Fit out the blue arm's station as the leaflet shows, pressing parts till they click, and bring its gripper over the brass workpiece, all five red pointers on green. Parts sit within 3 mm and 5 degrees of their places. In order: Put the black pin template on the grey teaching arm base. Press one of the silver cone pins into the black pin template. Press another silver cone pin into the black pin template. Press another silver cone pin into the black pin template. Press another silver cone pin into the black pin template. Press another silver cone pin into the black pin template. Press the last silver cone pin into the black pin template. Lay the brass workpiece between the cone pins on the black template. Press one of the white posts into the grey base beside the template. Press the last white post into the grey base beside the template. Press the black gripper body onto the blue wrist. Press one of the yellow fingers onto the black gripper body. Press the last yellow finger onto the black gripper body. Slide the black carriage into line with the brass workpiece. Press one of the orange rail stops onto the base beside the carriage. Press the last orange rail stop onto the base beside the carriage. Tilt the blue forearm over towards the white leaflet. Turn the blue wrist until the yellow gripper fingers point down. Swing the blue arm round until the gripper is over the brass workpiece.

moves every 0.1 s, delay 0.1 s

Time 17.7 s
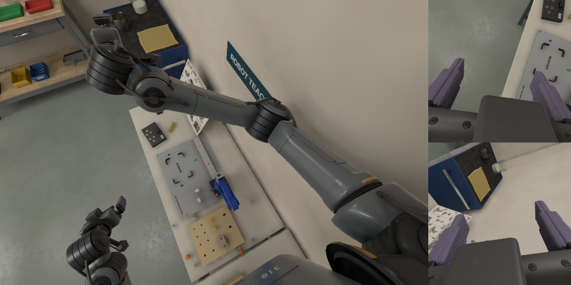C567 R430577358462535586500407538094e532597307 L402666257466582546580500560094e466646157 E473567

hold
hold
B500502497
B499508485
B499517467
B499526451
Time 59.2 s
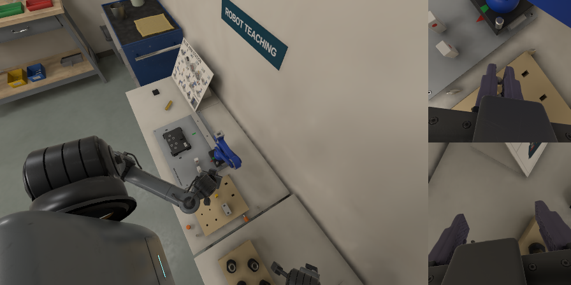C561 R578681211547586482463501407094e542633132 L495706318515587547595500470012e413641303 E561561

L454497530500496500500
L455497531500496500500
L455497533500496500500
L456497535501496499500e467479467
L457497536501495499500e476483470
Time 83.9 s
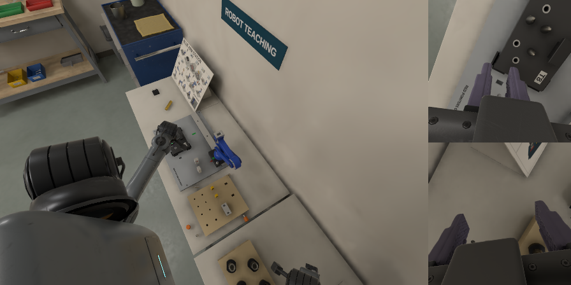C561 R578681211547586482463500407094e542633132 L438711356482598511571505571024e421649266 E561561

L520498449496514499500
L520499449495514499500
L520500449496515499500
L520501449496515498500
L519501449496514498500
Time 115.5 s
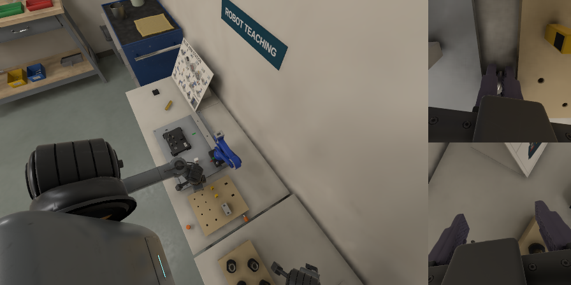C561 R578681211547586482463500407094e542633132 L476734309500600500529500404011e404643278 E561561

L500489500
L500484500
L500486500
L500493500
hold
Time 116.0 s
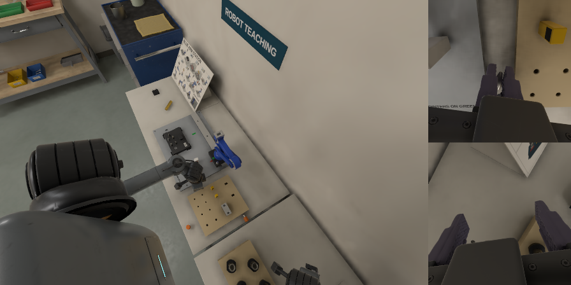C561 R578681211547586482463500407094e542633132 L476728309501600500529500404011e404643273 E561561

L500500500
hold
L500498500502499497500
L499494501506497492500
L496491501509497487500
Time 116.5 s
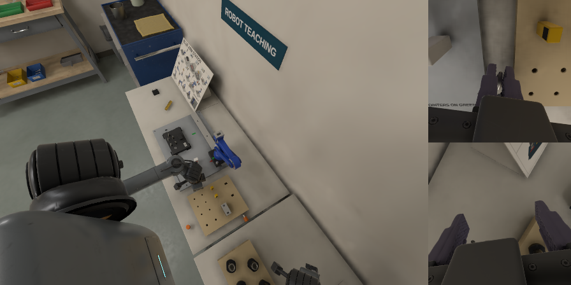C561 R578681211547586482463501407094e542633132 L476727310504600502530501405011e403643274 E561561

L494491500509497484500
L494491500509496483500
L494492500510496483500
L493492500510496483500
L492492500510497483500
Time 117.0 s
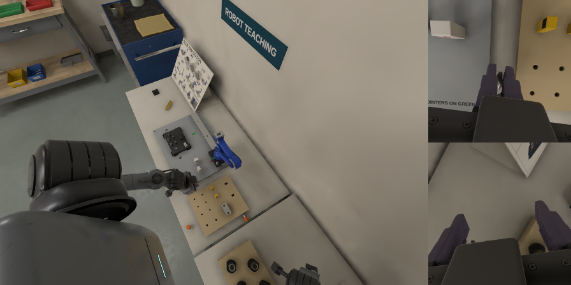C561 R578681211547586482463501407094e542633132 L473722310531593520538507408011e382627280 E561561

L492493500510497483500
L491494500509496483500
L491493500509496483500
L490493500509497483500
L490493500508497483500
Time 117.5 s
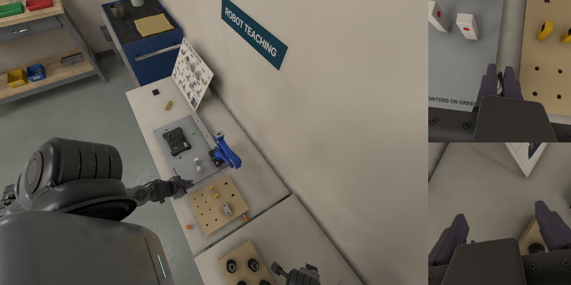C561 R578681211547586482463500407094e542633132 L469718309556574537547509412011e374618271 E561561

L491494499508497483500
L491494499508498483500
L490495498508498483500
L490495499507498483500
L490495499507498483500
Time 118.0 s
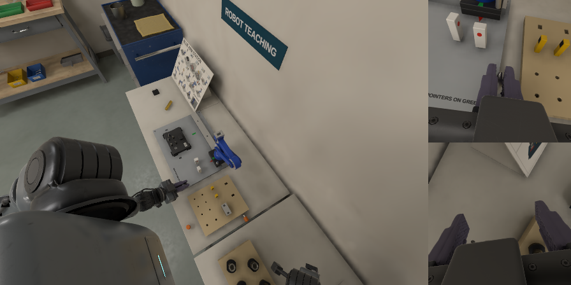C561 R578681211547586482463500407094e542633132 L463715309573547549553506415011e373616262 E561561

L490496499508498482500
L489496498508499482500
L490497498507499482500
L489499499507499483500
L491502498507500483500
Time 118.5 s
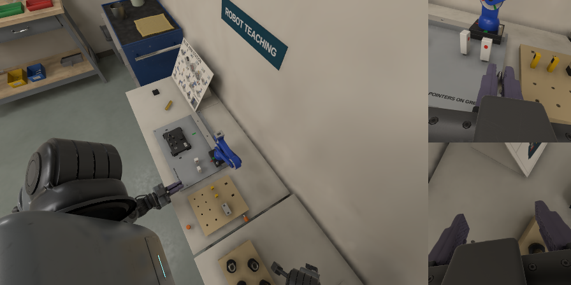C561 R578681211547586482463500407094e542633132 L457713308582513555556499417011e381624256 E561561

L494504498507500483500
L497508499505500487500
L500514499502500493500
L500513500501500498500
hold
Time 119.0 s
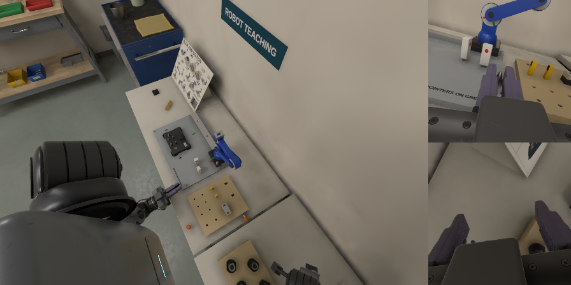C561 R578681211547586482463500407094e542633132 L454718307583490555555494417011e397637254 E561561

hold
hold
L500504501
L500508501
L500509501
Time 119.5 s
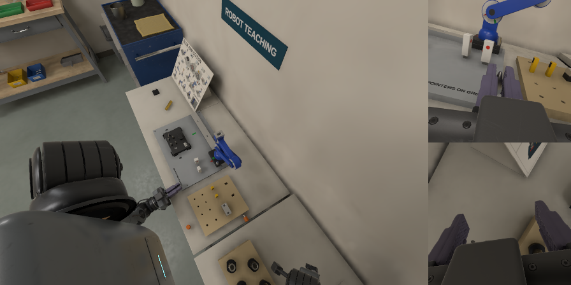C561 R578681211547586482463500407094e542633132 L454720307583490555555494417011e399638255 E561561

L499508501
L500506500
L500504500
L500502500
L500502500
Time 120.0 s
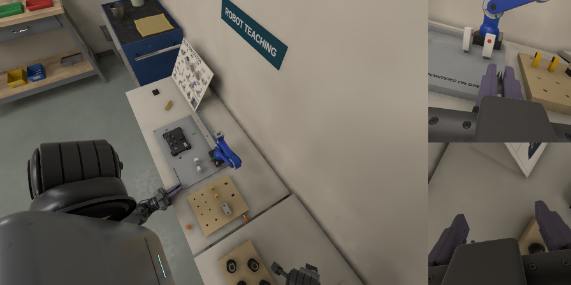C561 R578681211547586482463500407094e542633132 L454723308583490555555494417011e404641258 E561561

hold
hold
hold
L500500500500500500500
hold
hold
hold
L500500500500500500513
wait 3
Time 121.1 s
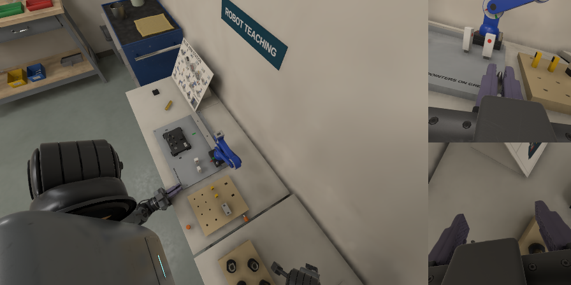C561 R578681211547586482463500407094e542633132 L454723307583490555555494417012e404642258 E561561

hold
hold
L498500498
L492501495500500501500
L488502493500502503500
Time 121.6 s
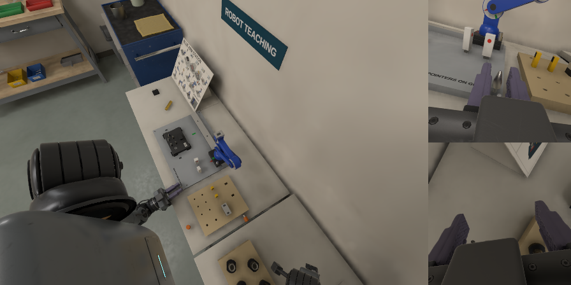C561 R578681211547586482463501407094e542633132 L453723307583490555555494417024e404642258 E561561

L491500494500506508500
L496497497501510513500
L497496499501512514500
L498496499501512514500
L500496500501512513500
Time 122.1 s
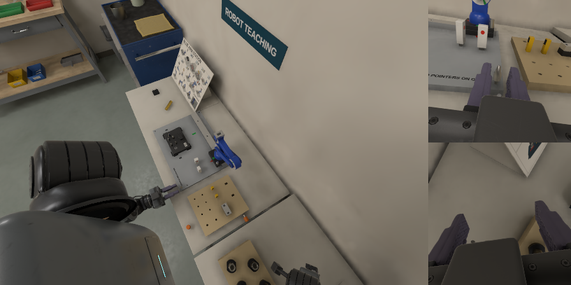C561 R578681211547586482463500407094e542633132 L450723305591506542542505409024e391634262 E561561

L501496501502513513500
L501497502502513513500
L500497502502514512500
L501497502501514512500
L501497502501514512500
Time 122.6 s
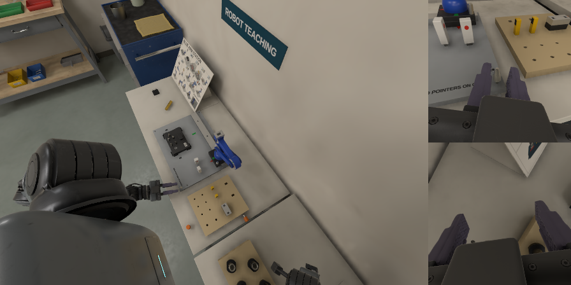C561 R578681211547586482463500407094e542633132 L450721305594528519516515402024e377621280 E561561

L501497502502515511500
L500497503502515510500
L500497503501515510500
L500497503501515510500
L501497503501516510500
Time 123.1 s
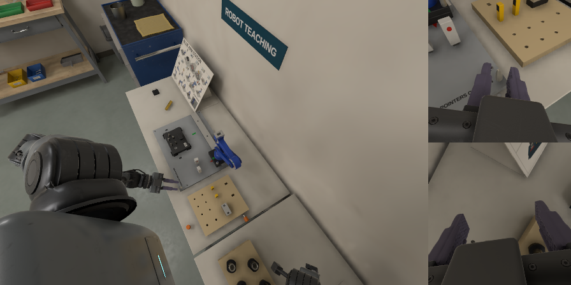C561 R578681211547586482463501407094e542633132 L451719307588546495485518403024e374609302 E561561

L501497503501516509500
L501497504501516509500
L500498503500516509500
L500498504500517508500
L500497504500517508500
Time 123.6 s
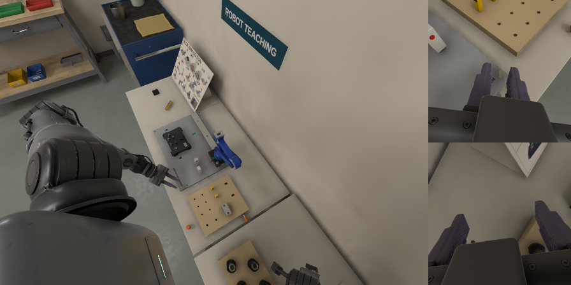C561 R578681211547586482463501407094e542633132 L451718309574561471453514413024e380599322 E561561

L500497504499517508500
L499498504499517507500
L500498505499517506500
L499499504498517506500
L499501504498516506500
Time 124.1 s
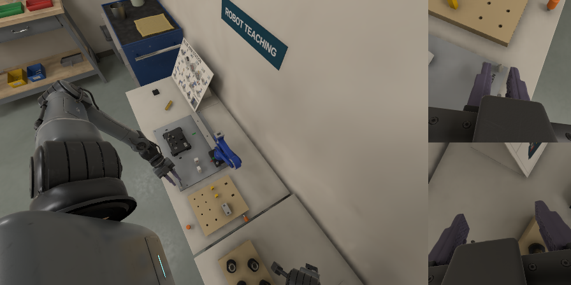C561 R578681211547586482463500407094e542633132 L451717311552569450427505432024e391594336 E561561

L499502503499513505500
L499501501499507503500
hold
L500500500
hold
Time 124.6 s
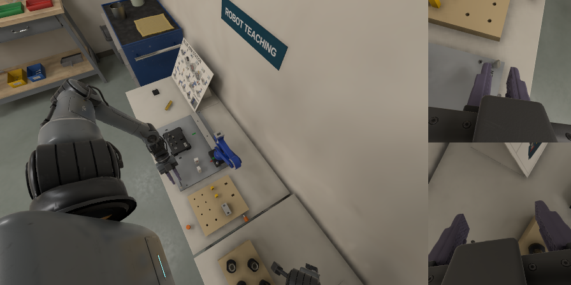C561 R578681211547586482463500407094e542633132 L450717312539571441417500444024e396596339 E561561

hold
L508511491
L514521483
L514521481500500499500
L509515487
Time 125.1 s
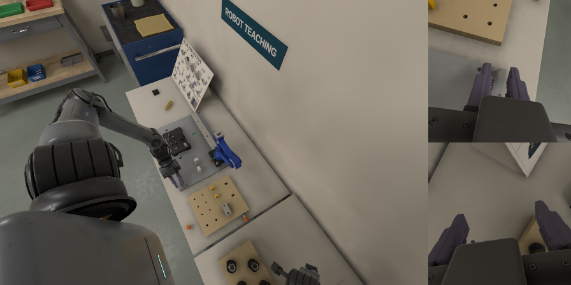C561 R578681211547586482463500407094e542633132 L454723307540570441417500444024e397602336 E561561

L504508495
hold
hold
hold
L500500500500500500476
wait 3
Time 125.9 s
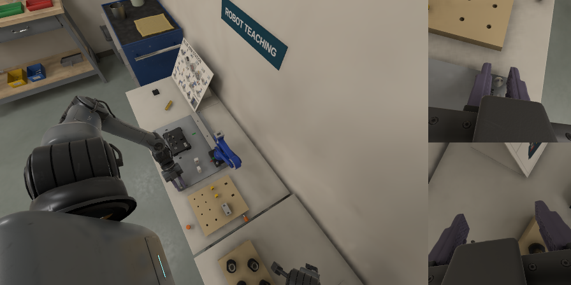C561 R578681211547586482463500407094e542633132 L456726305540571441417500444024e397606334 E561561

hold
hold
hold
hold
L500494500
L500485500
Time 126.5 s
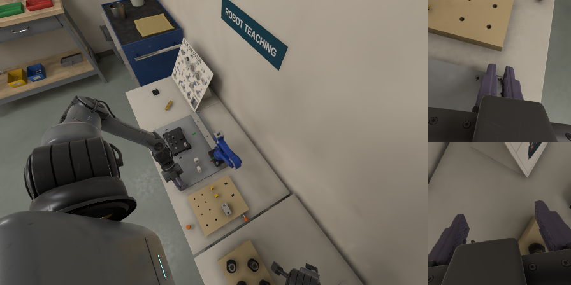C561 R578681211547586482463500407094e542633132 L456726305540570441417500444012e397606334 E561561

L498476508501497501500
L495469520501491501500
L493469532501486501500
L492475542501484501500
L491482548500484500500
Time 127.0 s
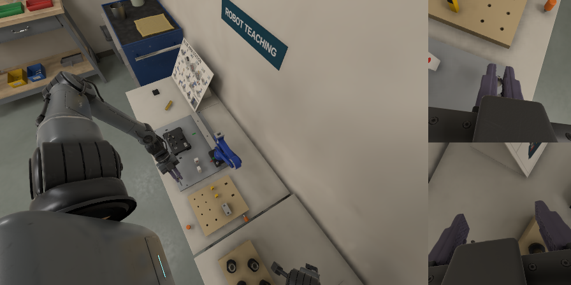C561 R578681211547586482463501407094e542633132 L453711315547573449427500432012e395590340 E561561

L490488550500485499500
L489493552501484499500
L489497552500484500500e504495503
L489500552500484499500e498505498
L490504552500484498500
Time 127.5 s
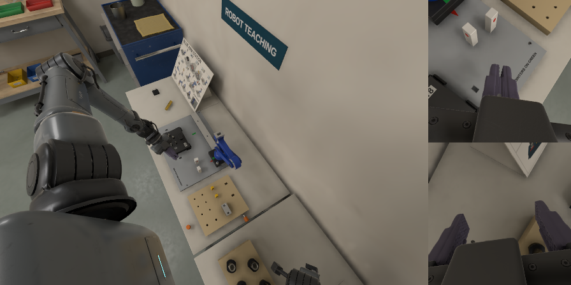C561 R578681211547586482463500407094e542633132 L448706343559572465449500414000e398579345 E561561

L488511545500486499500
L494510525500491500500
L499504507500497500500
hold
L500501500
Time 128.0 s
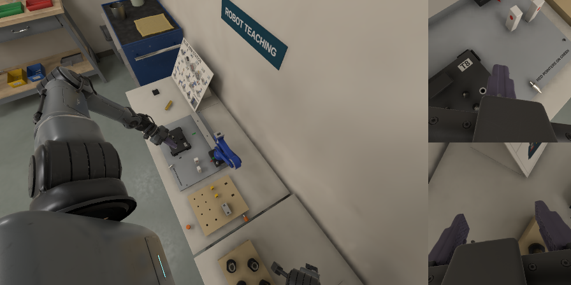C561 R578681211547586482463501407094e542633132 L445709359566571475465500407000e394587341 E561561

hold
hold
L499499497499497505524
L498497493497493510500
L498498490497491513500
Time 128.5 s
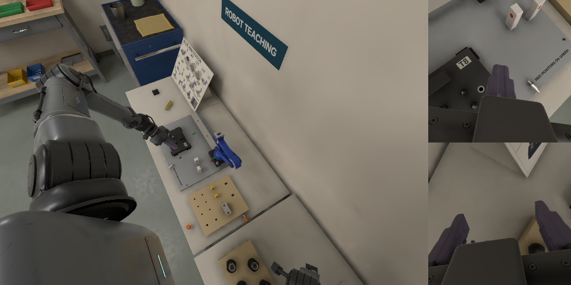C561 R578681211547586482463500407094e542633132 L444709358563574477468497405000e394585341 E561561

L498501488497490513500
L498503488497490513500
L497503488497490513500
L497503489498489513500
L496504489499489513500e510490507
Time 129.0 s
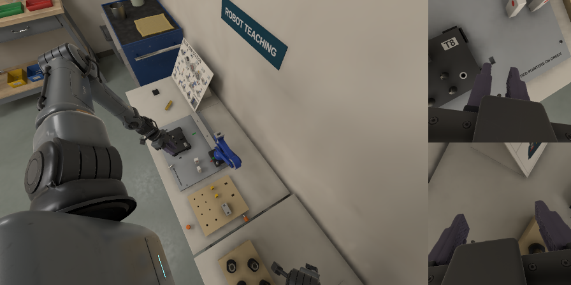C561 R578681211547586482463500407094e542633132 L443710351546587483489486402024e402575348 E561561

L497504489499489513500e505493504
L497504489499489513500e502496502
L497505489500489513500
L497506489501488512500
L497506489501488512500
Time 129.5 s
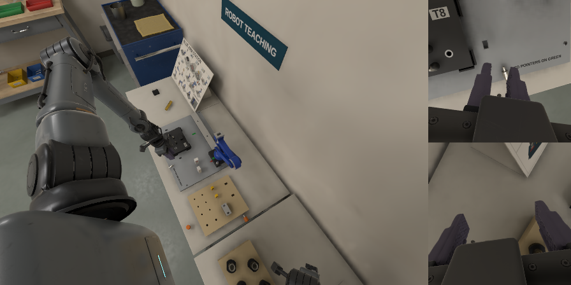C561 R578681211547586482463500407094e542633132 L441713345527596490514486402024e405572350 E561561

L497506490501488512500
L498507491502488512500
L497509491502488512500
L497509494503489511500
L498508497503490509500
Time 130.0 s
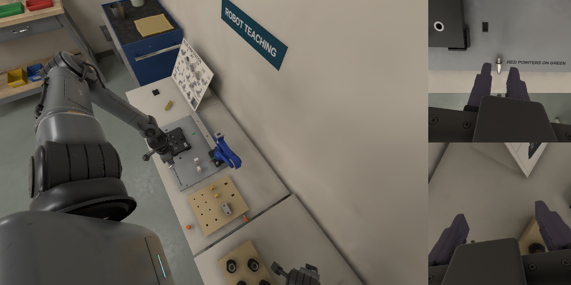C561 R578681211547586482463500407094e542633132 L440717340507600497539495408024e400579346 E561561

L499505499502494505500
L499502499501498502500
hold
hold
L501500500503500494500
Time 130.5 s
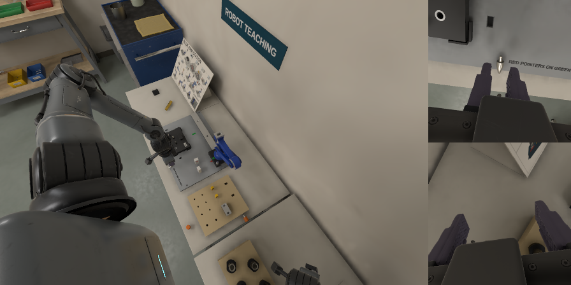C561 R578681211547586482463500407094e542633132 L439719339500600500545500411024e397586343 E561561

L501499500507499488500
L499498499509499485500
L499498499509499484500e501492502
L499499500510499484500
L500499500510499483500
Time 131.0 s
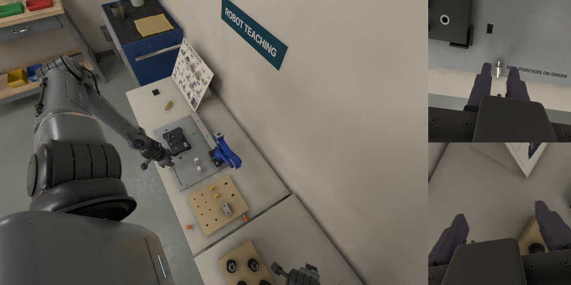C561 R578681211547586482463501407094e542633132 L439718339522596514547502412024e397581344 E561561

L498499499510499483500e484514486
L498499499510499484500
L499499500510499484500e482522479
L498499498510499484500
L499499498510500483500
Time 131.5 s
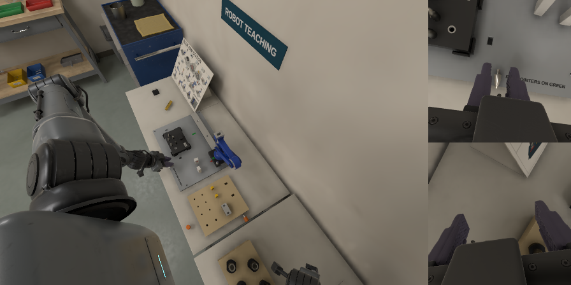C561 R578681211547586482463501407094e542633132 L438718339549581531550503413024e389588336 E561561

L498499499509499483500
L498499500509499484500
L499499499510499484500
L499499498510499484500
L498499498509499484500
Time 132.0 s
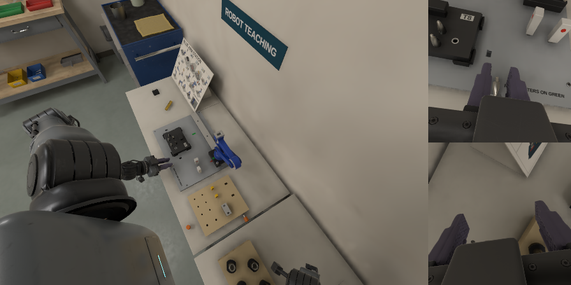C561 R578681211547586482463501407094e542633132 L438717339570556544552502414024e380603319 E561561

L498498499509500483500
L498499499509500483500
L499500499509499484500
L500500500509499484500e523543451
L500499501509500484500
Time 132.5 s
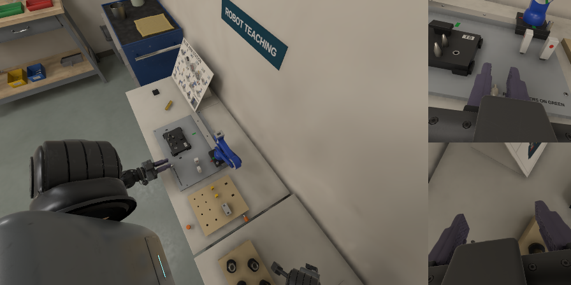C561 R578681211547586482463500407094e542633132 L437716338583524551552501415024e382623297 E561561

L498500500508500486500e547544457
L499502497504500492500
L499502496e514509491
Le504502499
hold
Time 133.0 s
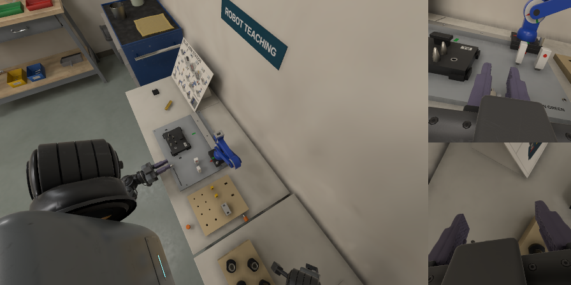C561 R578681211547586482463500407094e542633132 L436717337585505552553499415024e399640279 E561561

L501501501
L503509503
L504518505501499501500
L505520504
L502517501500500500500
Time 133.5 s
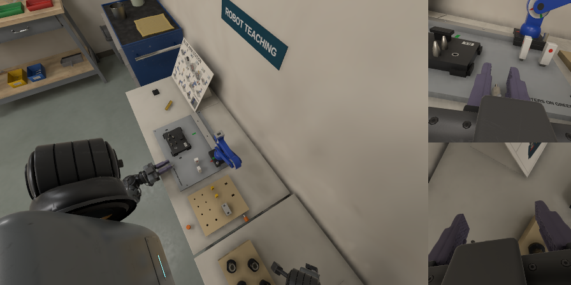C561 R578681211547586482463500407094e542633132 L437722339585505553553501415024e405643279 E561561

L499513501
L499509500
L500505500
hold
hold
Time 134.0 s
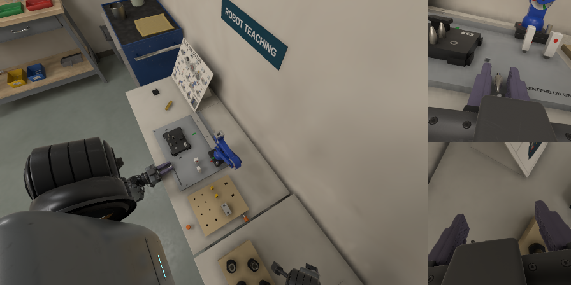C561 R578681211547586482463500407094e542633132 L438727338585505553553500415024e413646282 E561561

hold
L500501500
hold
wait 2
L499500499
hold
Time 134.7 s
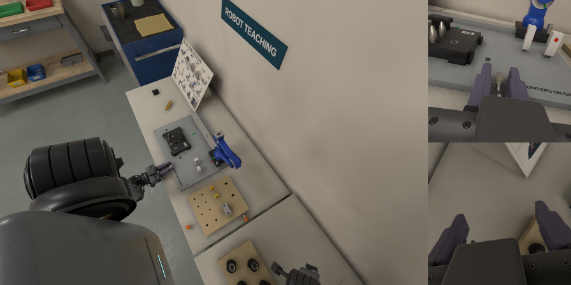C561 R578681211547586482463500407094e542633132 L438727339585505553553500415024e413647282 E561561

hold
hold
L500500500500500500476
hold
hold
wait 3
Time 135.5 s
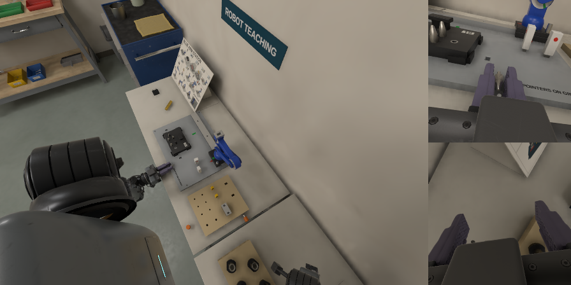C561 R578681211547586482463500407094e542633132 L437727338585505553553500415012e413646282 E561561

L499499500
L499491501
L500483501e485494494
L499486499501500503500e486494497
L500493499502500507500e493497502
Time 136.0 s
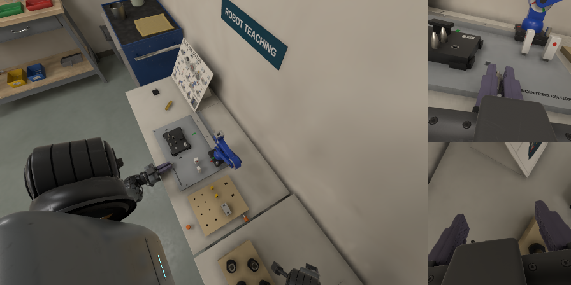C561 R578681211547586482463500407094e542633132 L437724339585506553553500415011e409645280 E561561

L501495501503500508500
L502494502504500508500e494497510
L503493504505501507500e476486518
L500494502505501507500e463475527
L497497499503500509500e466473531
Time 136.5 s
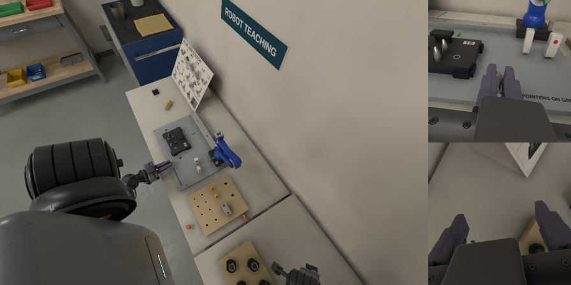C561 R578681211547586482463500407094e542633132 L438721339584514553552512415011e403642285 E561561

L497498498502500510500
L499497501504501512500e476471530
L501495504505503515500e475466531
L501494505506504517500e479464531
L502493506506504518500e487467532
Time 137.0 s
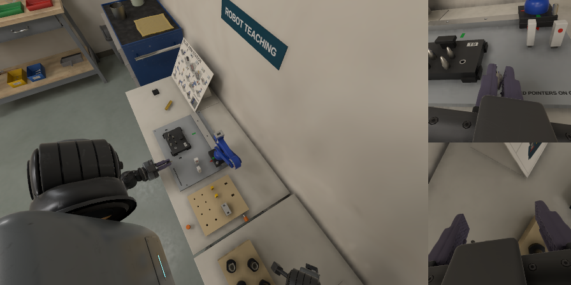C561 R578681211547586482463500407094e542633132 L437718340580528553546530416011e387625302 E561561

L503494505506504518500
L502495506505505518500
L501496507505506517500
L501495508505506517500
L502496507505507517500
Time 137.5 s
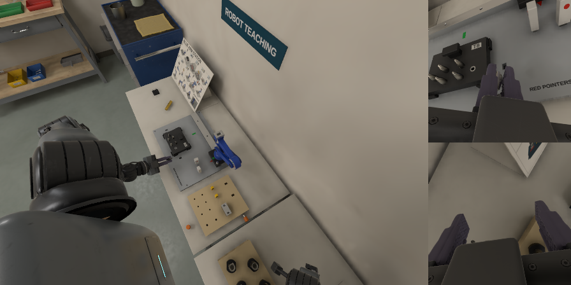C561 R578681211547586482463501407094e542633132 L438715344571548551524552418011e384609319 E561561

L502496508504507517500
L502496508504507517500
L502497508504508517500
L502498508503509516500
L502497509502509516500
